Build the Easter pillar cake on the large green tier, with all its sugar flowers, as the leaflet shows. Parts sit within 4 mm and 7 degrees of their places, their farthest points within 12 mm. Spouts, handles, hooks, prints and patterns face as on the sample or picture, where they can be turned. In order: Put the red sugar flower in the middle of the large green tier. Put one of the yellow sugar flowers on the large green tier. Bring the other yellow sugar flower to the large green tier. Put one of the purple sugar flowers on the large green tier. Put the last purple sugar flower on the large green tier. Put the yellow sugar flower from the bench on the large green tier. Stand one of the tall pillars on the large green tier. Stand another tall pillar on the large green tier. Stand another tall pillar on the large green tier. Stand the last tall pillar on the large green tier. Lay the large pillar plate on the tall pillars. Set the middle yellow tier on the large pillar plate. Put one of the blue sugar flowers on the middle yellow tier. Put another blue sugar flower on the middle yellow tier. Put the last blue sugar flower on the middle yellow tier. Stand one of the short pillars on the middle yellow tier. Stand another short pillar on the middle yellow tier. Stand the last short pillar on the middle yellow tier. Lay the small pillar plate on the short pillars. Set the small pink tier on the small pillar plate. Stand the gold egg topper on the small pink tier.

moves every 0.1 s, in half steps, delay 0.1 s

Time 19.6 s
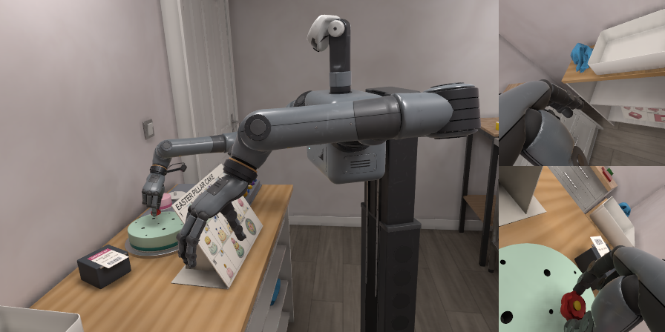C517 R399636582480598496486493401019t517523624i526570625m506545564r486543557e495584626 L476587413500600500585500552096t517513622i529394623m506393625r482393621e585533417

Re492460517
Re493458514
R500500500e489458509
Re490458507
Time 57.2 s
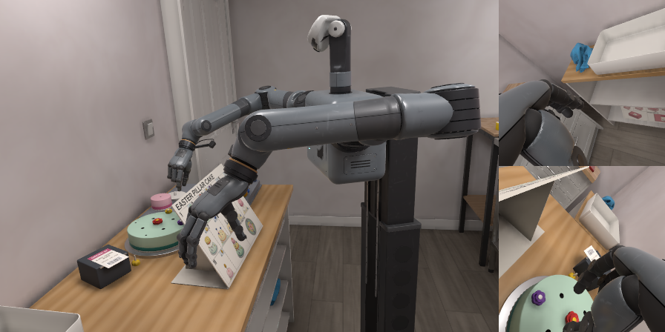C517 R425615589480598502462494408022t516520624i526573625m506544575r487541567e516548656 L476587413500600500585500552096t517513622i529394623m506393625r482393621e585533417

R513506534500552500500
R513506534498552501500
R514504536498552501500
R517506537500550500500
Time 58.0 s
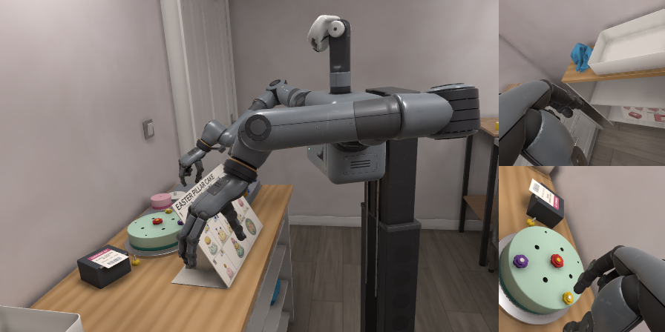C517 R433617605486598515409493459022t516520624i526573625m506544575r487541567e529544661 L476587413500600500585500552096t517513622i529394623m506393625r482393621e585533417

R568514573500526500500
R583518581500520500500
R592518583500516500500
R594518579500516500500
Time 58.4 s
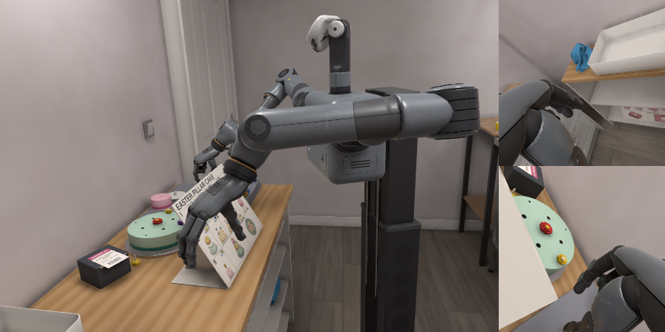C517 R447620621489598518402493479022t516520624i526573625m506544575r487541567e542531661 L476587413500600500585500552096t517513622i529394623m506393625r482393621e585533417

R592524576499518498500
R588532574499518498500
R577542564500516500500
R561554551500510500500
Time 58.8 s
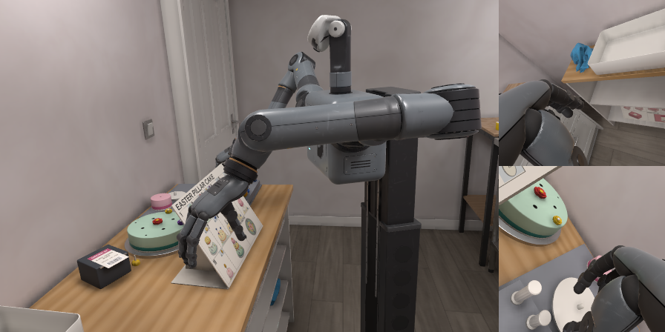C517 R467625637491598519401493492022t516520624i526573625m506544575r487541567e554518656 L476587413500600500585500552096t517513622i529394623m506393625r482393621e585533417

R544566538499504498500
R531574525
R516566513
R506550506500500500500
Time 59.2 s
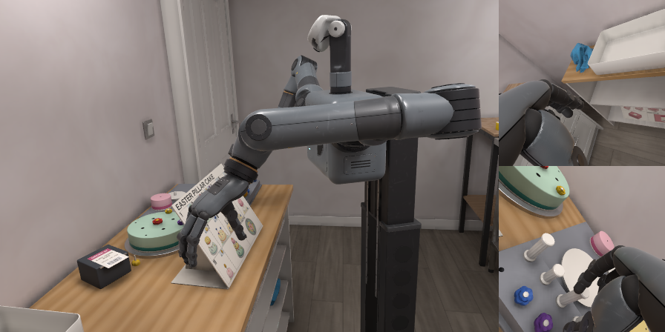C517 R478639646492598519400493497022t516520624i526573625m506544575r487541567e554523658 L476587413500600500585500552096t517513622i529394623m506393625r482393621e585533417

R503528501
hold
hold
hold
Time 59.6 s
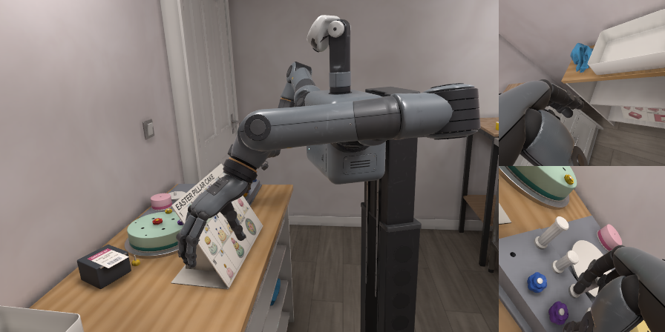C517 R479646647492598519400493497022t516520624i526573625m506544575r487541567e551528660 L476587413500600500585500552096t517513622i529394623m506393625r482393621e585533417

R498512501
R497526502
R498532501
R498530501t501504500i500497500
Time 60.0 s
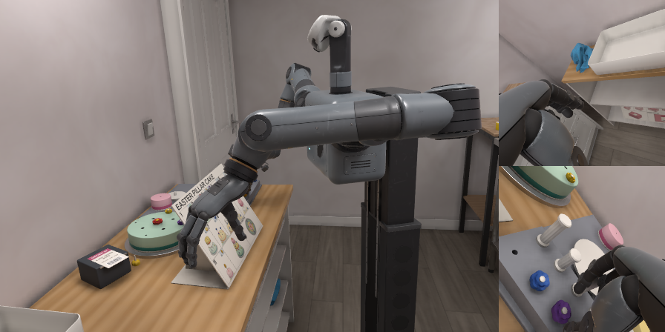C517 R478649647492598519400493497022t516520624i526573625m506544575r487541567e549529661 L476587413500600500585500552096t517513622i529394623m506393625r482393621e585533417

R500524500t500510500i499491500
R501516497t500513500i499488500
R500508500t500505499i500496499
Rt501509497i499492497m500500498r500500498
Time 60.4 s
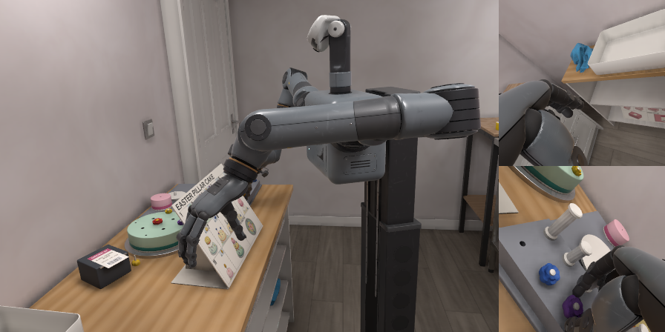C517 R478654647492598519400493497012t516527624i525566625m506544575r487541567e546533662 L476587413500600500585500552096t517513622i529394623m506393625r482393621e585533417

Rt503514496i499486495m500500497r500500497
Rt503515496i499485495
Rm500500497r500500497
Rt503515496m500500497r500500497
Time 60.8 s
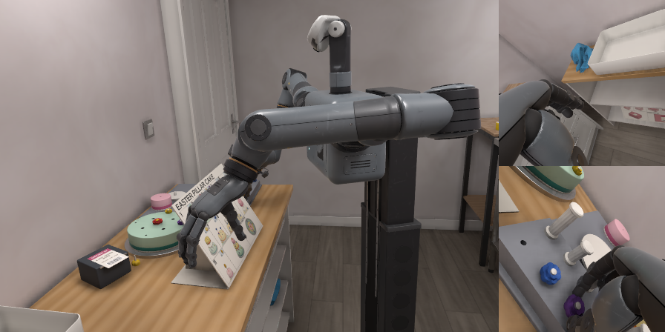C517 R478655647492598519400493497010t516528623i525565624m506544572r487541564e545534662 L476587413500600500585500552096t517513622i529394623m506393625r482393621e585533417

R500496500m500500497
R500480500i499486496m500500497r500500497
R499458498
R494436499t504515496m500500497r500501497
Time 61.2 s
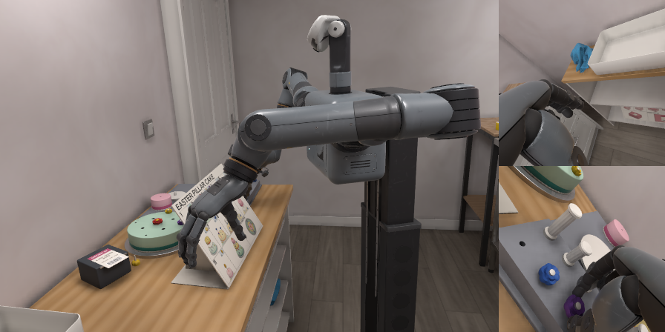C517 R478652647492598519400493497010t515528623i525565625m506544568r487541560e548530661 L476587413500600500585500552096t517513622i529394623m506393625r482393621e585533417

R487422494
R465420487i499485495m500500497r500501498
R442430478500498500500
R433454475500484500500
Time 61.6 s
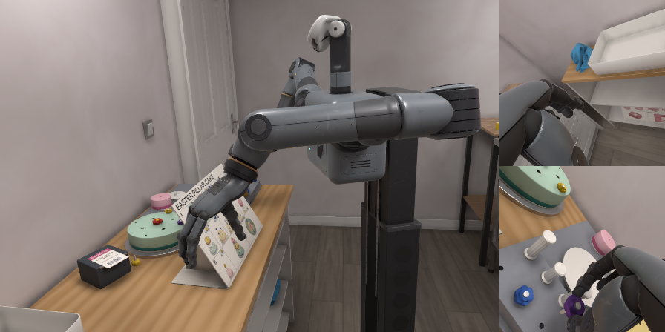C517 R474637646492598519400493497010t515528623i525565625m506544566r487542558e554523658 L476587413500600500585500552096t517513622i529394623m506393625r482393621e585533417

R428476476500470500500m500501499r500501499
R412490472500462500500
R397498465500460500500
R395502462500466500500
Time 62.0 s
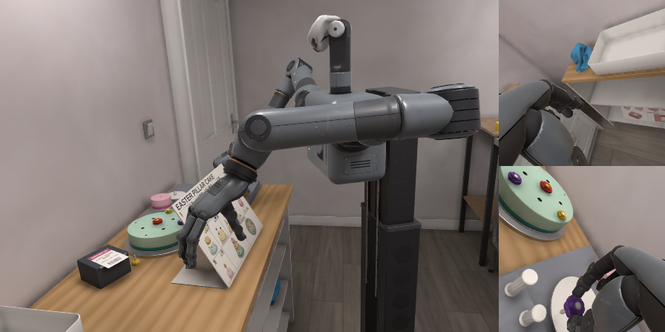C517 R458630640489598517403493478010t515528623i525565625m506545564r486543557e549526659 L476587413500600500585500552096t517513622i529394623m506393625r482393621e585533417

R402504465501472502500
R405506465501470502500e435558503
R402504462501468502500
R397504458503466501500
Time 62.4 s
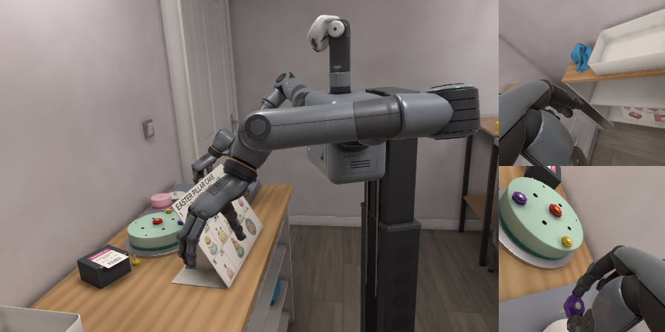C517 R436632632486598513411493456011t515528623i525565625m506545564r486543557e536539662 L476587413500600500585500552096t517513622i529394623m506393625r482393621e585533417

R407508459502464499500
R415504459502464499500
R413504450501468502500
R407506440501472502500
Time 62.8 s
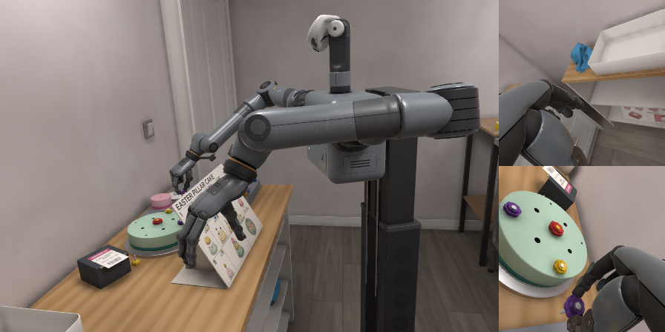C517 R415632623483598510425493434010t515528623i525565625m506545564r486543557e516545656 L476587413500600500585500552096t517513622i529394623m506393625r482393621e585533417

R404506432500478500500
R404506425500486500500t505515496
R408506420501490502500
R414504418501488502500
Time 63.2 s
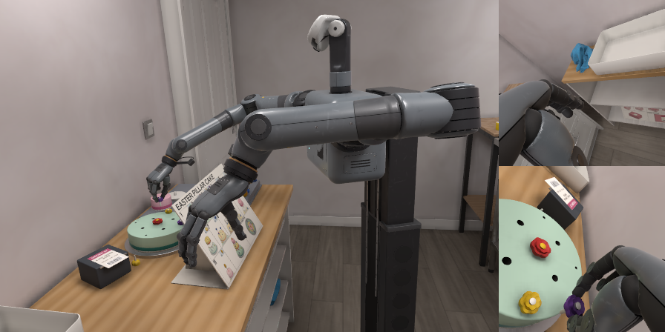C517 R394634608482598506437493422011t516528623i525565625m506545564r486543557e498557642 L476587413500600500585500552096t517513622i529394623m506393625r482393621e585533417

R431504426501490502500
R451506441501492502500
R466510460502494503500
R479518476
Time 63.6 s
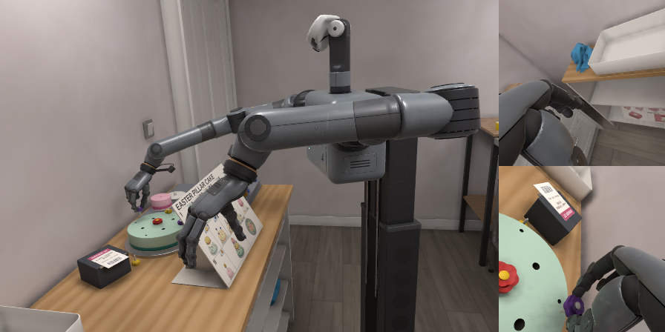C517 R379635591481598504444493418011t517528623i525565625m506545564r486543557e484565620 L476587413500600500585500552096t517513622i529394623m506393625r482393621e585533417

R488516489
hold
hold
hold
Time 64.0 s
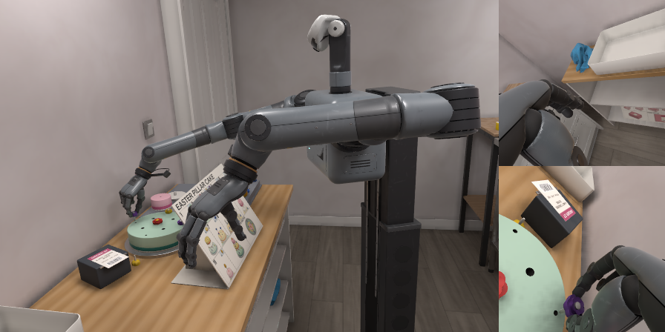C517 R376638588480598505445493417011t517528623i525565625m506545564r486543557e482568611 L476587413500600500585500552096t517513622i529394623m506393625r482393621e585533417

hold
hold
R499506498502500499500
R501512497501500497500
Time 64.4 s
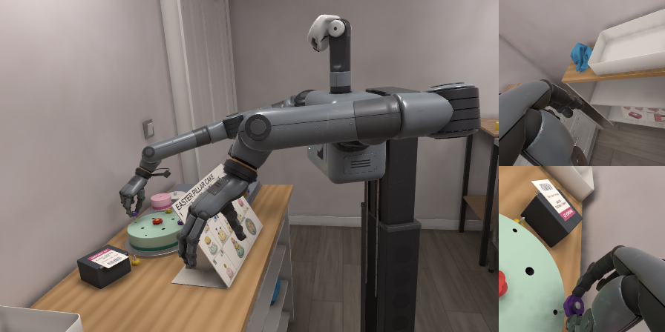C517 R376638588480598505445493417011t517528623i525565625m506545564r486543557e482568611 L476587413500600500585500552096t517513622i529394623m506393625r482393621e585533417

R501514497
R502512499
R500506500
hold
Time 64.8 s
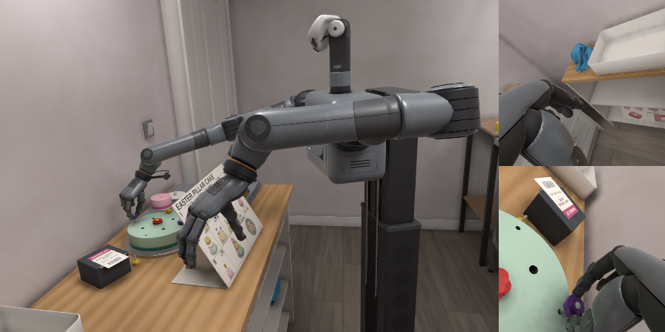C517 R376641588481598505445494417011t517528623i525565625m506545564r486543557e481569607 L476587413500600500585500552096t517513622i529394623m506393625r482393621e585533417

hold
hold
R500504500 L500504500
R500516500e499510503 L500516500e500516500
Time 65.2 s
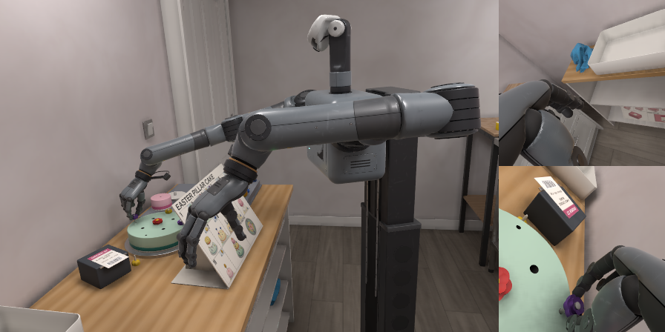C517 R376641588481598505445494417011t517528623i525565625m506545564r486543557e481569606 L476587413500600500585500552096t517513622i529394623m506393625r482393621e585533417

R500528500e500524507 L500526500e501528502
R500530500e501528504 L498526501e502530499
R500518500e501516502 L497514499e502518499
Re500506500 L498504501
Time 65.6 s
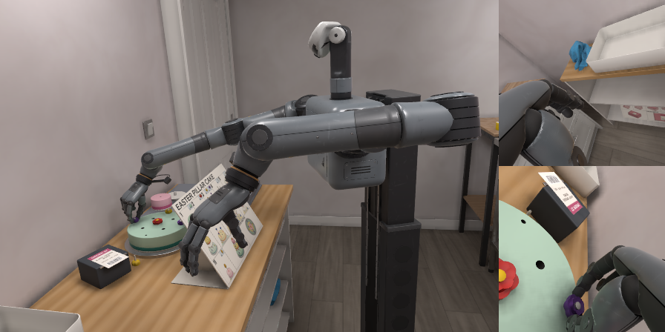C517 R376645588481598505445494417011t517528623i525565625m506545564r486543557e480573606 L476591413500600500585500552096t517513622i529394623m506393625r482393621e585537417

R501506502502500499500
hold
hold
hold
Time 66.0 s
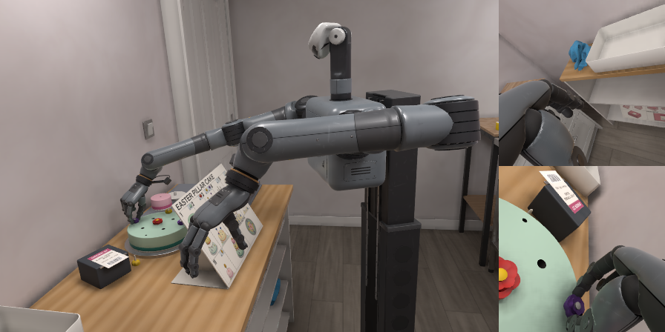C517 R376646588481598506445494417011t516528623i525565624m506545564r486543557e480573606 L476592413500600500585500552096t517513622i529394623m506393625r482393621e585538417

Lm500509501r500504501
Lm500534493r502523500
Li500501500m500555472r505557482
Lm500551457r505561457
Lm500529461r503541450
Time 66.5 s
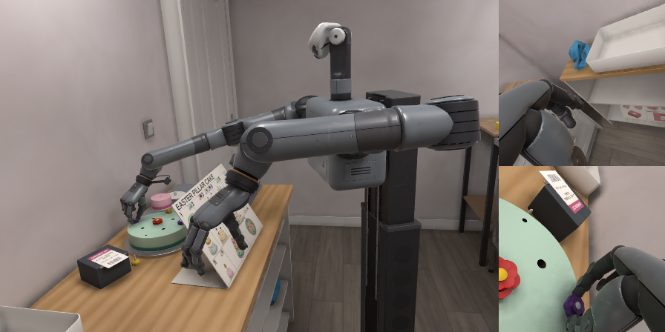C517 R376646588481598506445494417011t516528623i525565624m506545564r486543557e480573606 L476592413500600500585500552085t517513622i529394624m506427617r484419620e585538417

hold
Lm500503492r500502486
Lm500501495r500501494
R498502501 Lr500500496
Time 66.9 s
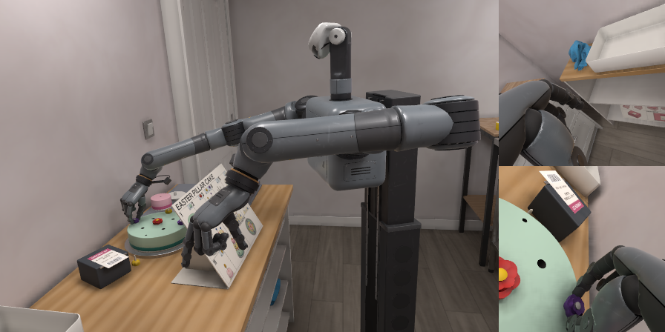C517 R376646588481598506445494417011t516528623i525565624m506545564r486543557e480573606 L476592413500600500585500552071t517513622i529395624m506456579r487460571e585538417

Lm500500497
hold
hold
R500504500t503512497i499489497 L496502501501492504500t500497501i499508502
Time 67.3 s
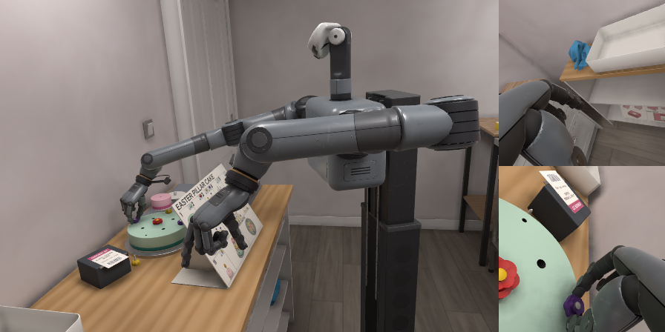C517 R376645588481598506445495417011t517528623i525565624m506545564r486543557e480573605 L476592413500600500585500552071t517513622i529395624m506456575r487460567e585538417

R500508500t501504499i500496499 L488506501503480508500t500492502i499513502
Rt500499500i500501500 L484508501505470511500t500488502i499516501
R498502501t500499500i500501500 L481510503506462513500t500490501i499511500
R498484501t500498500i500502500 L478512503506456516500t500489500i499510500
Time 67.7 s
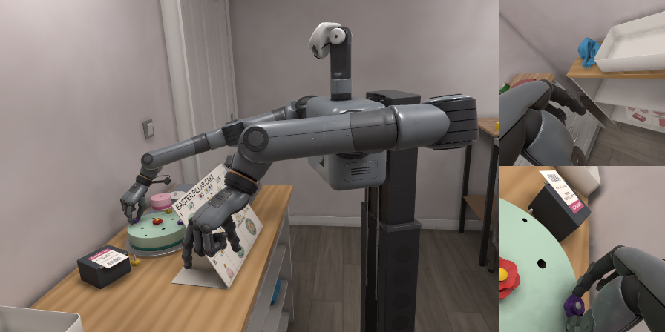C517 R376646588481598506445494417012t516527623i525566625m506545564r486543557e480574605 L474593413495600502578503563057t517506624i528407625m506456575r487460567e584537417

R499462503t500498500i500502500 L476512504506454516500t500490500i499511500
R516448513499504498500t501494500i501506500m500500502r500499502 L481510503506458516500t500490500i499511500
R536444524499506498500m500499505r500499505 L483508504504462514500t500490500i499511500
R553444537498508497500m500500506r500499505e545444607 L486510504506462513500t500491500i499512500
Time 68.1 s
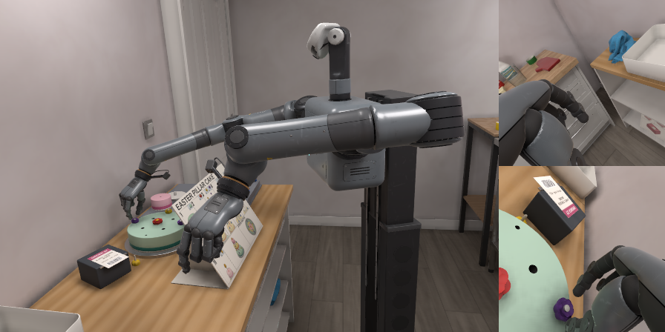C517 R377639589482598506444495418017t516524623i526569625m506545564r486543557e482569615 L469596413483598502553507585038t517493624i526421625m506456575r487460567e577535415

R571440549497510495500t500498500m500500506r500499505e557432606 L483512504507458514500t500492500i499511500
R586440560496514493500m500500506r500499505e573432605 L479514504506454516500t500492500i500507500
R591438564496514493500m500499505r500499505e584434593 L478512503506452516500t500491500i500504500
R591436564494514492500 L478512503507450517500t500489500
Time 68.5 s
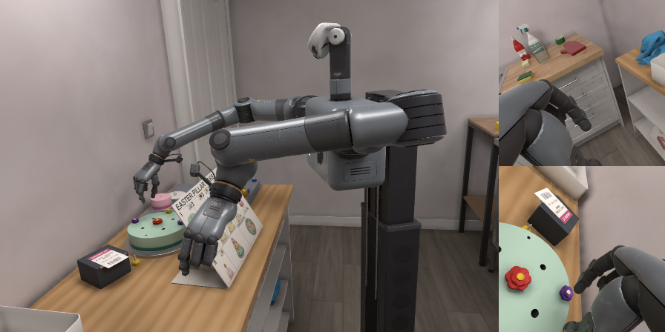C517 R392626599485599506437495423023t517520624i526573625m506544571r487541563e495555639 L465598414472596500523507597022t517483624i525433625m506456575r487460567e567534414

R591434564494514492500 L477512506507452517500t500495499i499507498r500500499
R591436564497514492500 L477514506507452517500t500499500i500500499
R588436564497514492500 L476514504507452517500t500498500i500499500e435494510
R588434564496514493500 L476514504507452517500
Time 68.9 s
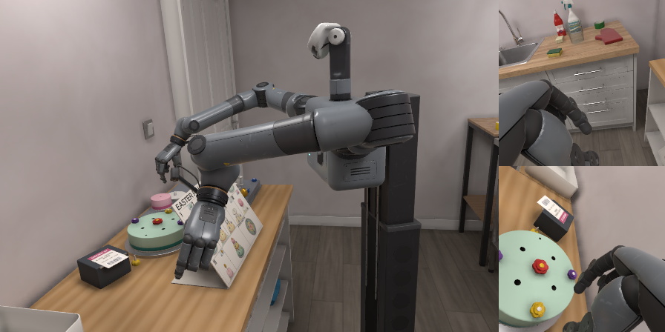C517 R412612613490599504428496430022t517520624i526573625m506543574r487540567e515544654 L459601415461592492486502599011t517475624i525438624m506456575r487460567e554533414

R589434565497514492500 L476512504507452517500
R589436565496514491500 L479514504507452517500
R587434565496514491500 L477514506507452517500
R582438561497514492500 L476512504507452517500
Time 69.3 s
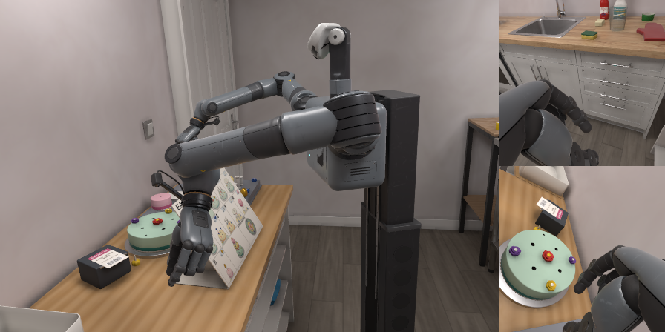C517 R432598627495600502421497439022t517520624i526573625m506543575r487540567e538535660 L454604415455587481451493587011t517473624i525435625m506456575r487460566e540533417

R572448553496514493500 L476512504506452516500
R558462543497512495500 L479512504507452517500
R540482531 L482512505507454517500
R523498520501500497500 L483510504507454517500
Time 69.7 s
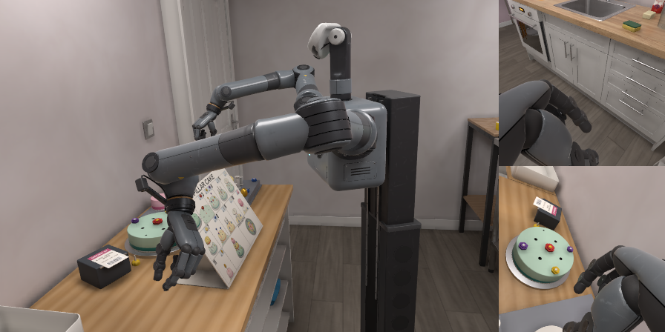C517 R448588639499600500414499448022t517520624i526573625m506543575r487540567e556530659 L449606416453582468425482563011t517473624i525435625m506456575r487460566e529536421

R510502508 L485508503508454516500
L486508504507456514500
L488510503505464511500
L485514503504476509500
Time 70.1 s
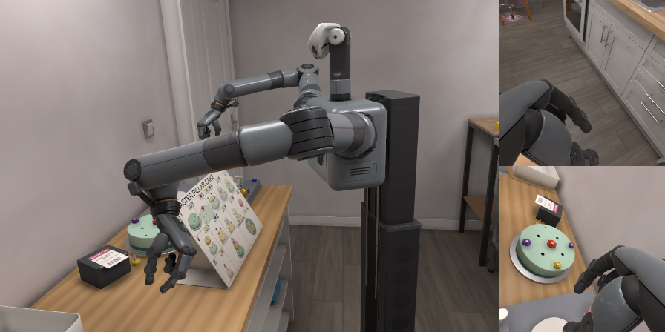C517 R451588641500600500414500448022t517520624i526573625m506543575r487540567e559530659 L446608416457579456411469533011t517473624i525435625m506456575r487460566e522540424

L479522502502488506500
L481526501
L488516501
hold
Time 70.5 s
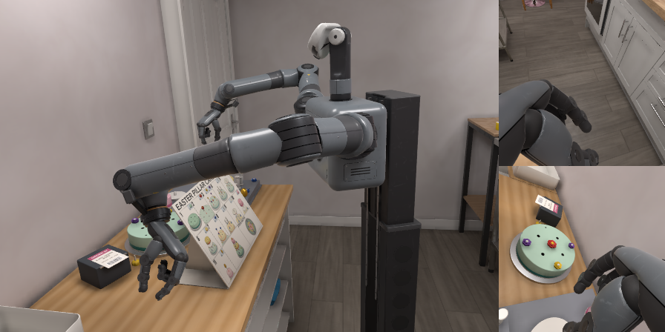C517 R451587641500600500414500448022t517520624i526573625m506543575r487540567e559530659 L442613416459578453409465521011t517473624i525435625m506456575r487460566e516543427

hold
hold
hold
hold
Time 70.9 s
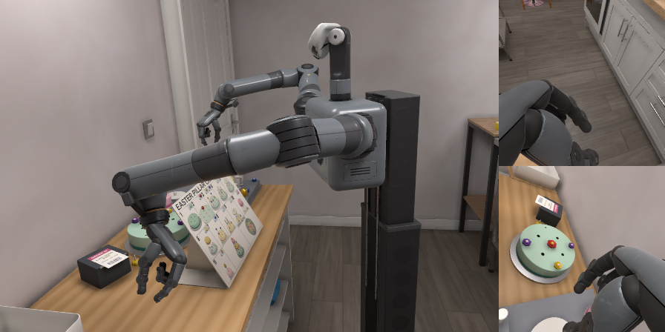C517 R451587641500600500414500448022t517520624i526573625m506543575r487540567e559530659 L442613416459578453409465522011t517473624i525435625m506456575r487460566e516543427

B500500495
B500500486
B500500472
R502500503 L501498504 B500500460
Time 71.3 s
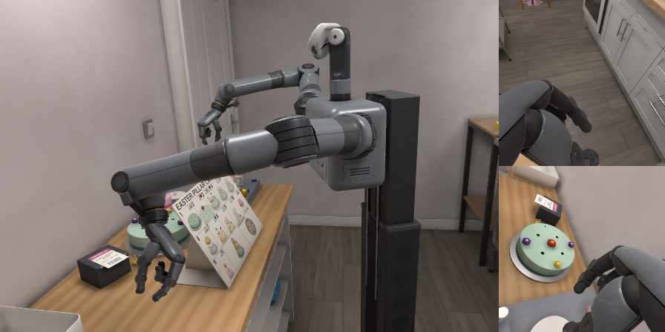C517 R453587643500600500414500449022t517520624i526573625m506543575r487540567e560530659 L440613418458578453409465523011t517473624i525435625m506456575r487460566e515543428

R502500506 L499498506 B500500449
R502502506 B500500441
L500498503 B500500434
R503500500 B500500429
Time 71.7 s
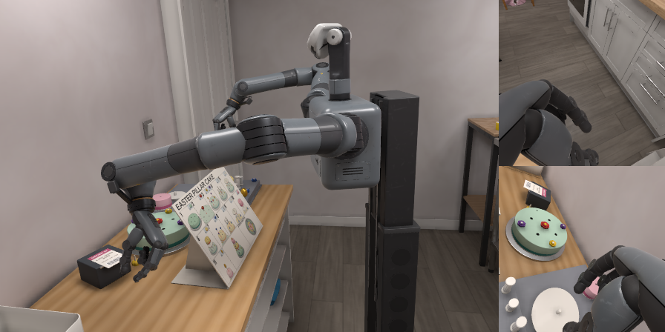C517 R469587660500600500407500462022t517520624i526573625m506543575r487540567e578530660 L423613440452578460414465536011t517473624i525435625m506456575r487460566e499543439

R503498500 B500500425
L502500501 B500500422
B500500422
B500500424
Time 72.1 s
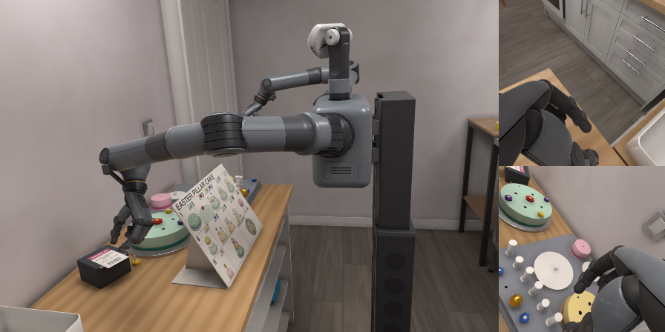C517 R499587681500600500401500484022t517520624i526573625m506543575r487540567e605530657 L405613477444578472424465554011t517473624i525435625m506456575r487460566e479543459

B500500428
L499500497 B500500434
B500500442
B500500451
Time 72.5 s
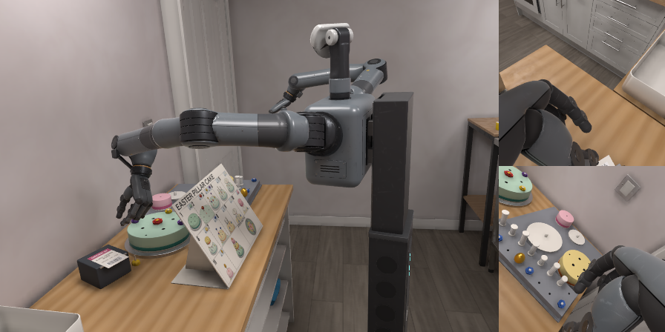C517 R532587696500600500400500506022t517520624i526573625m506543575r487540567e630530648 L396613516439578484437465570011t517473624i525435625m506456575r487460566e463543483

R498500499 B500500461
R496500499 L499500496 B500500473
B500500485
R497498497 L500500494
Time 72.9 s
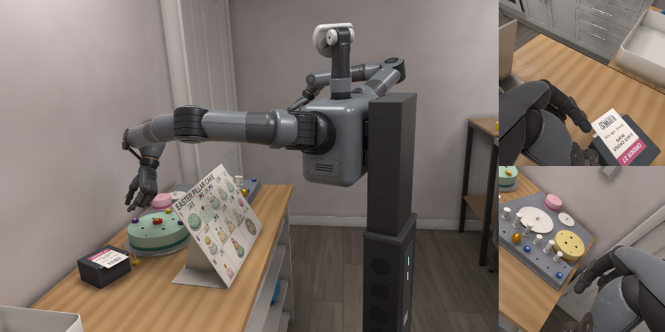C517 R552588700500600500402500518022t517520624i526573625m506543575r487540567e643530641 L394613539438578492447465577011t517473624i525435625m506456575r487460566e457543497

hold
hold
hold
hold
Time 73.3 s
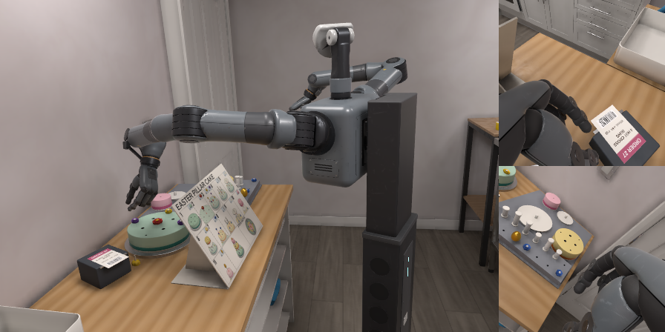C517 R552587700500600500402500519022t517520624i526573625m506543575r487540567e644530641 L394613540438578493447465577011t517473624i525435625m506456575r487460566e457543498

hold
E512500
E538499
E571497
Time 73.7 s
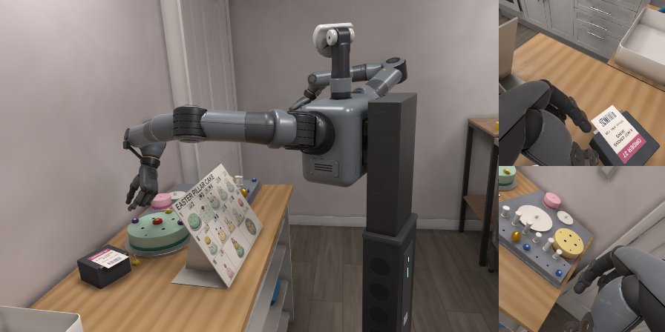C517 R552587700500600500402500519022t517520624i526573625m506543575r487540567e643530641 L394613540438578493447465577011t517473624i525435625m506456575r487460566e457543498

E603496
E626495
E637494
E633494
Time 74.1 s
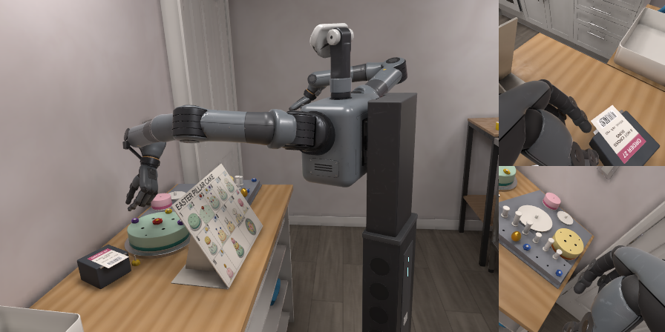C517 R552587700500600500402500519022t517520624i526573625m506543575r487540567e643530641 L394613540438578493447465577011t517473624i525435625m506456575r487460566e457543498

E616495
E587497
E551498
hold
